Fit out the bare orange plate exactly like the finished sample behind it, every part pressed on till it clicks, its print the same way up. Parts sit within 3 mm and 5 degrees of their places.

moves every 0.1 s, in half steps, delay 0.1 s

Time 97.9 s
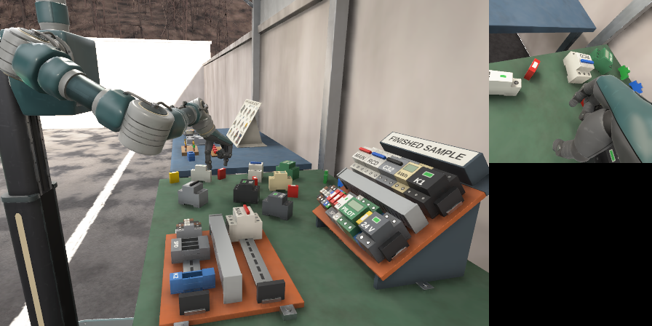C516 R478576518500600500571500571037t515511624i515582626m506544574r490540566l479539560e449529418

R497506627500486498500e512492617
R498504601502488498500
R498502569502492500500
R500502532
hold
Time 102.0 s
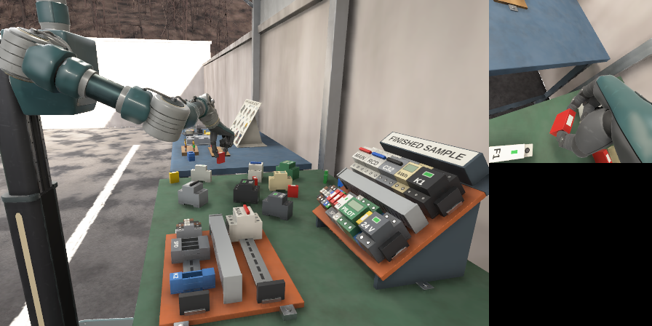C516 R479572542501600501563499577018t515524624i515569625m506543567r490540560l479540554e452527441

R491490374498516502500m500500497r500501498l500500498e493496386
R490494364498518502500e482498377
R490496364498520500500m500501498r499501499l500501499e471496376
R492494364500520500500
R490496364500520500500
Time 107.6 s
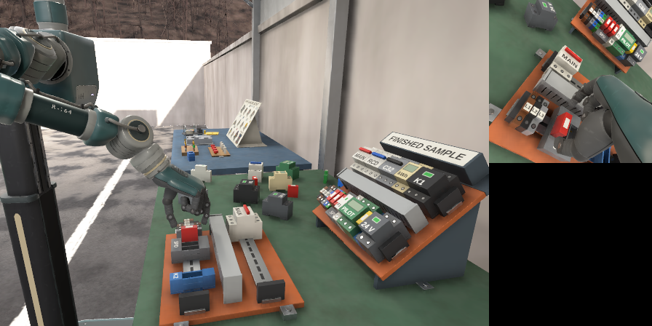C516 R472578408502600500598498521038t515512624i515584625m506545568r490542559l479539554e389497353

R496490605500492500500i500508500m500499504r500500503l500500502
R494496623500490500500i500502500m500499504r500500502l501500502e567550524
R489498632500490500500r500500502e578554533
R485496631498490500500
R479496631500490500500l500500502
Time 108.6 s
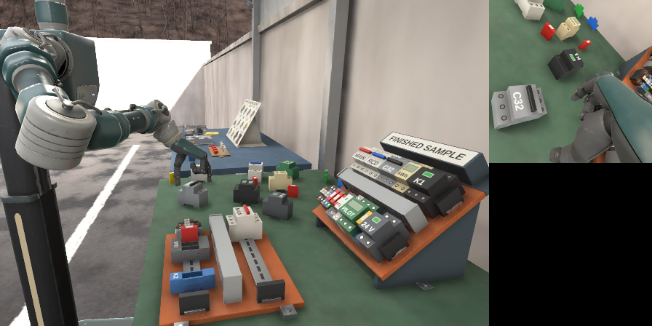C516 R464575470501600500593499538055t515499624i515594625m506544574r490541565l479539560e424525376

R454502624500490500500e557550606
R452502622500490500500e548546613
R446502621500490500500e538542616
R444504619500490500500e528538620
R439504618500490500500e520534620
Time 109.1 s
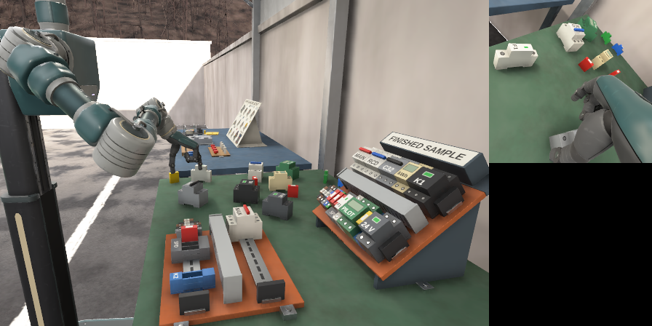C516 R452576502501600500589499546055t515499624i515594625m506544574r490541565l479539560e439538405

R437506614500490500500e510530620
R434506608502490500500e501524613
R437506600502490500500
R451506576500492500500
R466506550
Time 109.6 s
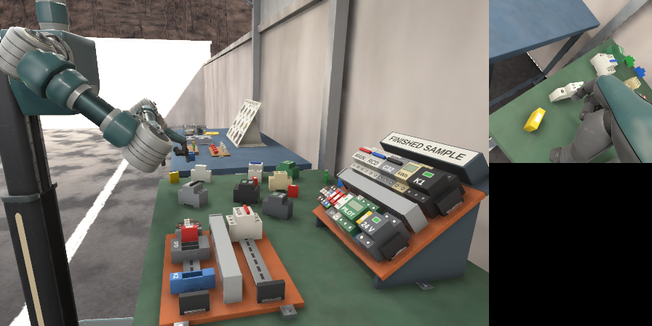C516 R436577530501600501584499554055t515499624i515594625m506544574r490541565l479539560e441545436

R483502524
R493500509
hold
hold
R500518500t500508501i500495500
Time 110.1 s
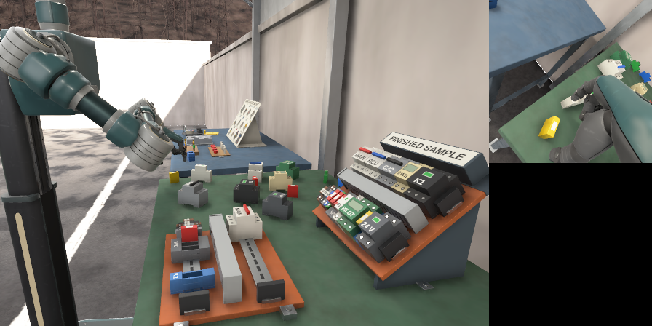C516 R433578535501600500584499555055t515499624i515594625m506544574r490541565l479539560e439547444

R500536500502498502500t500513501i500489500
R500548500t500513500i500489500
R500550500t500510500i500489500e493510489
R498542500t500509500i500489500
R498528500t500509500i500488500
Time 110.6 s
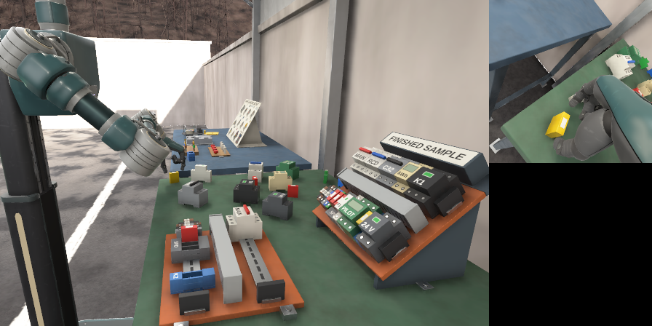C516 R433588535500600501583500555032t515514625i515580626m506544574r490541565l479539560e437549441

R498514502t500509500i500488500
Rt500509500i500494500
Rt500499500i500498500
Rt501505498i501492498m500500499l500500499
Rt501511497i502485496m500500497r500500497l501500497
R498496500t502517496i503482495
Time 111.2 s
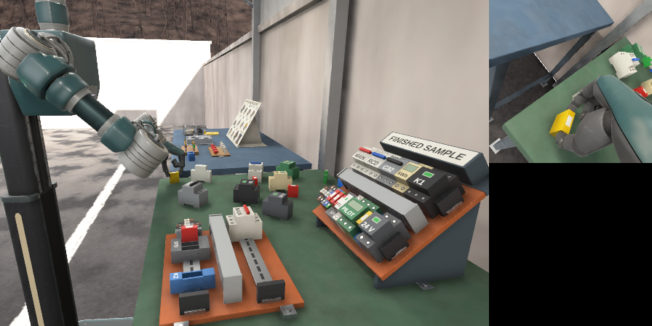C516 R433591535500600501583500555020t515522624i515569625m506544573r490541565l478539559e436550441

R498474500i502484496m500500497r500500497l501501497
R498448500t501518496i502483496m500500497r500500497l501501497
R500424500m500500497e520474514
R503416494m500500497r500500497l500500498e525468509
R517430472500502500500
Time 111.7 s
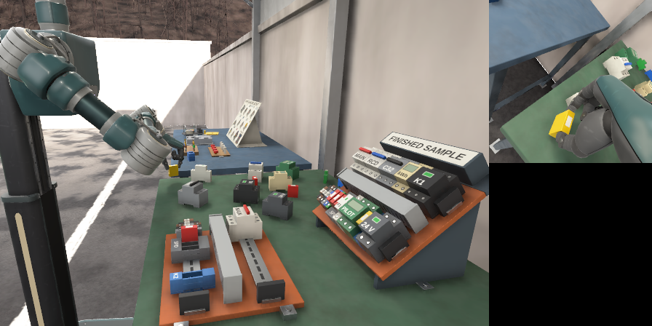C516 R433581535500600501583499555019t515522624i515567626m507544569r490541561l479540555e439548442

R532454444500504500500t502518496m500500497r500501497l500500498
R546476414498506500500
R556488393498508500500m500500497l500501498e507478384
R558494380500510500500r499501498e497472368
R558494378500508500500e484468361
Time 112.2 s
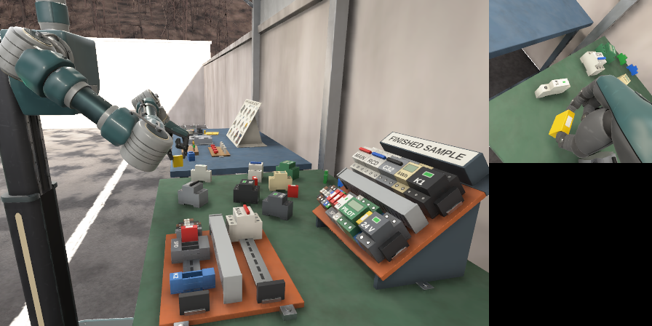C516 R443570518500600501585500552019t515522624i515567626m507544565r490541557l479540552e443542426

R556494379500508500500m500501499r499501499l500501499e472462362
R554496377500508500500e458456366
R550498375498510500500e446452369
R546500374498510500500e435448377
R544500374498510498500e428442386
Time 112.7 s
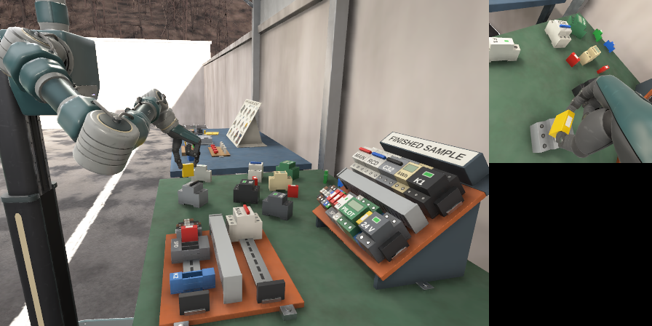C516 R458569485500600501589500545019t515522624i515567626m507545563r489542556l478542551e434531390

R541500372500508498500e419436393
R537500373500508500500e414434405
R535500371500508500500e412432420
R533500369500510500500e414430434
R529500368500510500500
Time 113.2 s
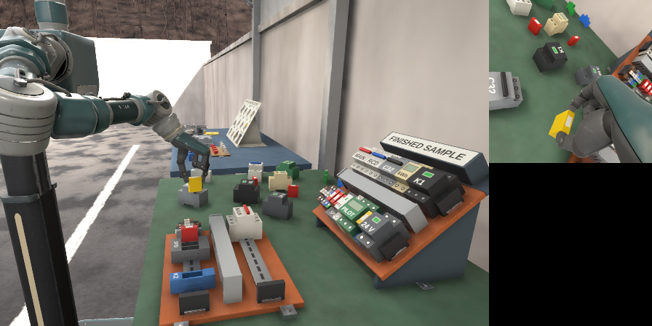C516 R470569448500600501593499537019t515522624i515567626m507545563r489542556l478542551e409511361

R527498368500510498500
R523498368498508498500
R521500367498508500500
R519502367500508500500
R513510372500510500500
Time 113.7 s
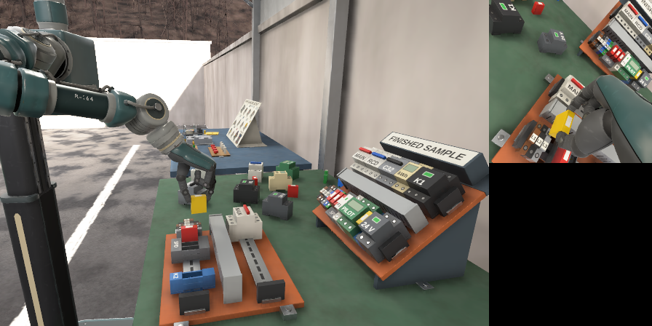C516 R476569416501600501595499531019t515522624i515567626m507545563r489542556l478542551e394499354

R510520376500508500500
R506530380500508498500
R505534385498508498500
R501530409498506500500
R499520440
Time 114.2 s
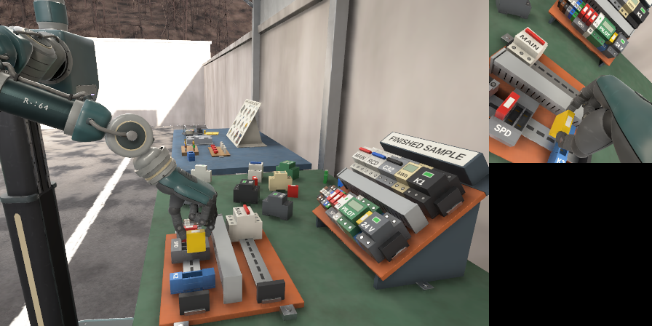C516 R480576380501600501597499523019t515522624i515567626m507545563r489542556l478542551e384493352

R499510472500502498500
hold
hold
R496498504498500500500
hold
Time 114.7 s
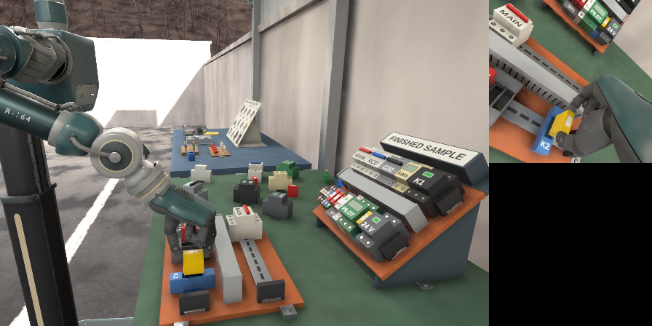C516 R480578374502600501598498521019t515522624i515567626m507545563r489542556l478542551e384492352

hold
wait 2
R499498506
R497496508
hold
hold
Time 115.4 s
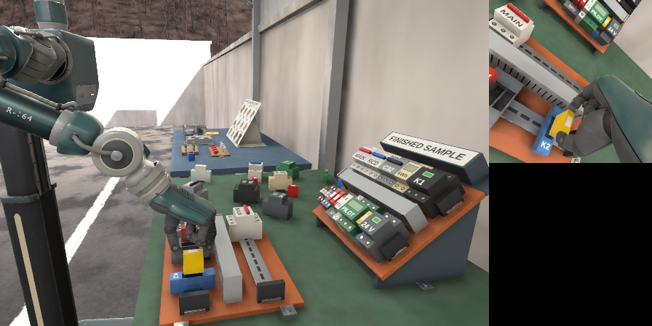C516 R480578375501600500598498522019t515522624i515567626m507545563r489542556l478542551e384492352

hold
R496508502502500500500
R492514503
R492518503502498500500
R494514503
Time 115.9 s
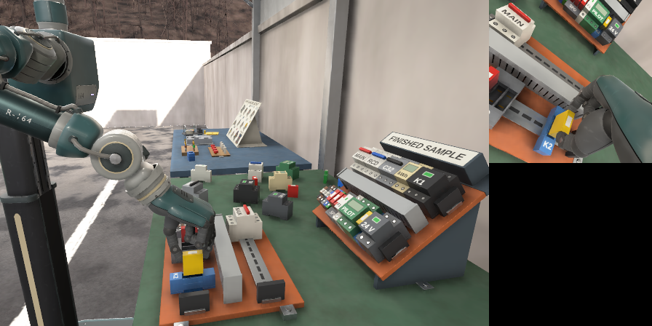C516 R480580375502600501598498522019t515522624i515567626m507545563r489542556l478542551e384493352

R496510502
hold
hold
R498496502
R498486502
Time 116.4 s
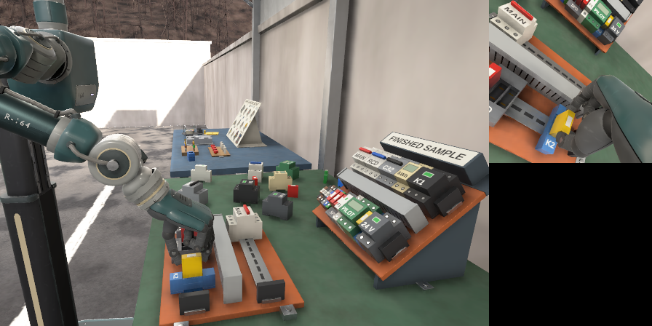C516 R479581375502600502597498522019t515522624i515567626m507545563r489542556l478542551e385493352

hold
R498492504
hold
hold
R496502502
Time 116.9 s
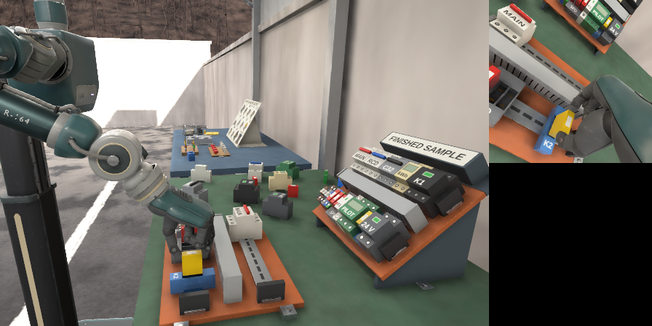C516 R479579375502600502597498522019t515522624i515567626m507545563r489542556l478542551e384492352

R496508504
R498512504
R498512504
hold
hold
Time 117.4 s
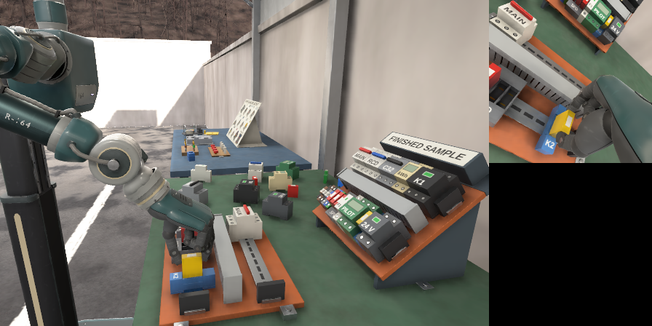C516 R479581375502600502597498522019t515522624i515567626m507545563r489542556l478542551e385493352

R498506502
hold
Rt502522494i503479493l500500501
R496506504t504535488i506467486m500500501r500500501
R496508504t505541483i508462481
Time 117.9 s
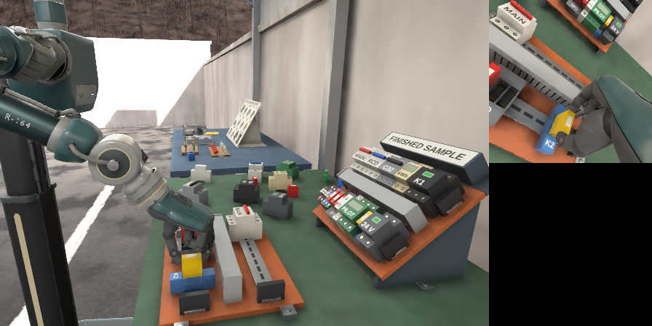C516 R479581374502600502597498522019t515522624i515567626m507545563r489542556l478542551e385493352

R495512505498502502500t505543482i508460480m499500500r500501500
R494518503m500500499
R492520503t505542483l501500499
R492526503500500502500
R492530503
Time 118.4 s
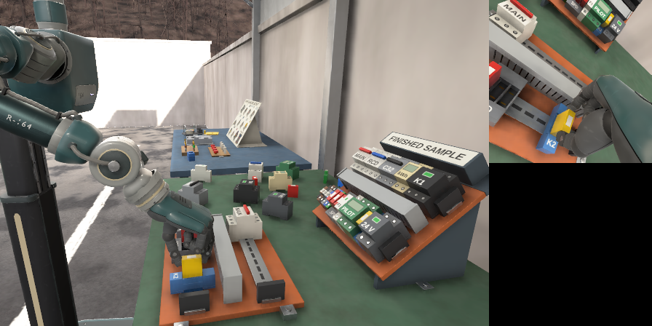C516 R479582375502600501598498521018t515523624i515567625m507545563r490543556l478542551e385494352

R490534503500502504500
hold
hold
R494524501
R494516501
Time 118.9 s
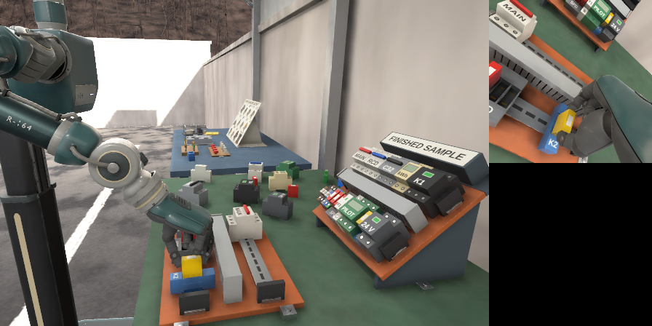C516 R479582375502600502598497520018t515523624i515567625m507545563r490543556l478542551e385494352

R494516501500500502500
R494516503
R494516503
hold
Rt506545479i509456476
R492516503498500504500t506548476i509454473r500500499
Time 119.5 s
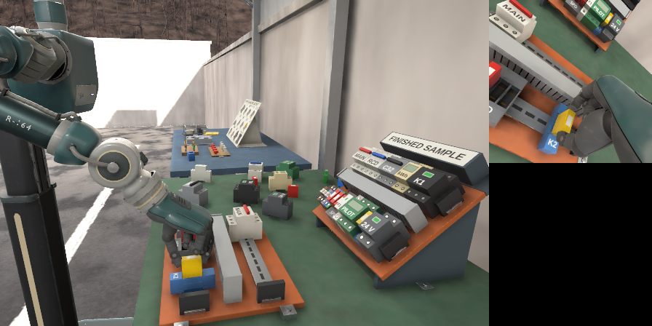C516 R479582375502600502598497520018t515523624i515567625m507545563r490543556l478542551e385493352

R490518501i510453472
R492522501
R492528503t506545477i510450472
R494532503t507545477i510450473
R494536503500500504500
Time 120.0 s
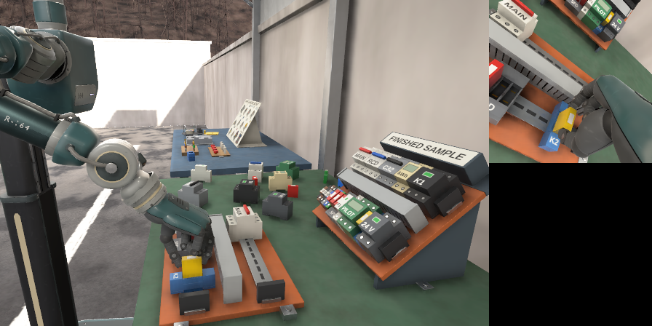C516 R478583375502600501598497520015t514528623i515571624m507545563r490543556l478542550e385493352

R496536502
R496528504
R498518504500500504500
R500508504500500502500
R502506504
